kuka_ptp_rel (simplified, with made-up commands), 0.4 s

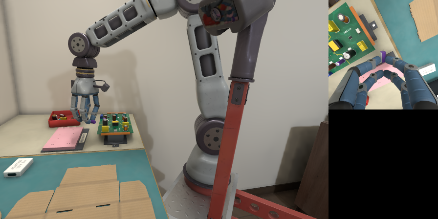R joints -21 10 111 2 58 -85, 746 173 906, 0 4 -100, -26 96 3, 7, tips 18 -12 147, 18 11 147, -18 7 146, -18 -5 146. Torso joints 226. Base. Camera 224 591 1129, 43 -87 -26, -88 -46 8

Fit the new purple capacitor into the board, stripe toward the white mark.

PTP_REL {A1 11.21, A2 -0.37, A3 0.45, A4 -0.81, A5 0.96, A6 32.94}
GRIP(0.0)
